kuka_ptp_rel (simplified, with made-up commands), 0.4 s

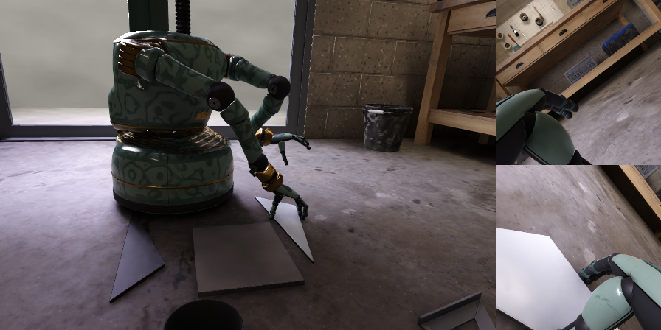R joints 73 -19 19 56 12 17 -48, 399 68 10, 2 1 -100, 75 66 2, 80, tips 13 -8 104, 18 83 105, 4 88 104. L joints 80 -5 -9 126 38 105 46, 318 300 142, 56 26 -79, -56 -59 -59, 81, tips 13 10 103, 18 -89 104, 4 -90 105. Torso joints 8. Camera 739 -712 419, -51 81 -29, 84 54 4

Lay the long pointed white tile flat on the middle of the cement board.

R: PTP_REL {A1 2.83, A2 0.20, A3 0.70, A4 3.71, A5 0.24, A6 1.20, A7 0.43}
R: GRIP(58.3)
R: SET_thumb({thumb_x 2.0, thumb_y 30.9, thumb_z -7.7})
R: SET_index({index_x -0.3, index_y -22.7, index_z -3.8})
R: SET_middle({middle_x 0.0, middle_y -10.8, middle_z -1.9})
L: PTP_REL {A1 0.00, A2 0.02, A3 0.01, A4 0.08, A5 0.05, A6 0.14, A7 0.09}
L: GRIP(80.5)
